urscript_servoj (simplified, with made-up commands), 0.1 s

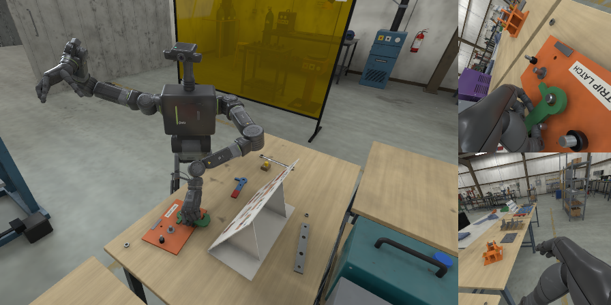R joints 52 106 1 112 -88 77 -96, 366 -448 466, 63 38 -68, 62 -78 13, 96, tips 15 -12 123, 21 106 124, 4 106 125, -13 107 122, -28 104 102. L joints 89 18 -102 84 46 -60 49, 596 28 10, 17 26 -95, -88 47 -3, 13, tips 15 -27 107, 18 -66 108, 6 -45 63, -10 -43 56, -22 -42 51. Torso joints 276. Base. Camera 1277 63 818, -82 11 -56, 10 99 6
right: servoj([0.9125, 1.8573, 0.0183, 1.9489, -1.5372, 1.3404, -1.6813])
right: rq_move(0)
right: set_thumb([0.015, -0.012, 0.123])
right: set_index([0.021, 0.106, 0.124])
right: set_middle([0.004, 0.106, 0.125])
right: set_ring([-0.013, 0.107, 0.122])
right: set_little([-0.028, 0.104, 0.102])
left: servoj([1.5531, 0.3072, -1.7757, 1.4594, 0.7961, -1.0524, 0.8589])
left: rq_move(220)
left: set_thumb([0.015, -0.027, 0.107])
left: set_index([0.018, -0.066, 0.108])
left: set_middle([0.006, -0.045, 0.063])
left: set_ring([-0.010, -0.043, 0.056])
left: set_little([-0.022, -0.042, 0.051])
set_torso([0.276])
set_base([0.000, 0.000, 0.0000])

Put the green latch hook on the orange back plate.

right: servoj([0.9149, 1.8569, 0.0169, 1.9487, -1.5370, 1.3413, -1.6820])
left: servoj([1.5615, 0.3085, -1.7707, 1.4693, 0.8019, -1.0654, 0.8590])
left: rq_move(215)
left: set_thumb([0.015, -0.025, 0.107])
left: set_index([0.017, -0.067, 0.108])
left: set_ring([-0.010, -0.043, 0.055])
left: set_little([-0.021, -0.042, 0.051])
set_base([0.000, 0.000, -0.0002])
